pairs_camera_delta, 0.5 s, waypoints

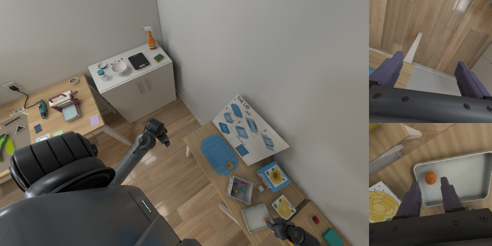R 500 570 702, 0 40 92, -97 23 -10, 37. L -140 103 780, 0 40 92, -71 -65 28, 94. Base. Camera 936, 0 -40 -92

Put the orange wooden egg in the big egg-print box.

R: position x=-1 y=+16 z=+36 rotation rx=+0.0 ry=+0.0 rz=+0.0 | L: position x=+0 y=+0 z=+0 | base forward=+0 left=+0 turn_left=+0.0
